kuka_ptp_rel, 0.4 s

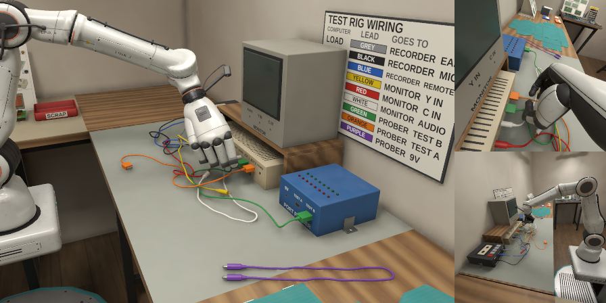R joints 11 12 101 -58 65 101, 645 -226 60, 37 2 -93, -20 -98 -10, 3, tips 25 49 155, 26 85 157, 9 61 105, -14 57 94, -30 55 84. Torso joints 355. Base. Camera 223 -1093 519, 39 83 -40, 90 -43 0

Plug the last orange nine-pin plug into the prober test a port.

PTP_REL {A1 -7.82, A2 -3.40, A3 0.89, A4 -4.36, A5 22.24, A6 5.26}
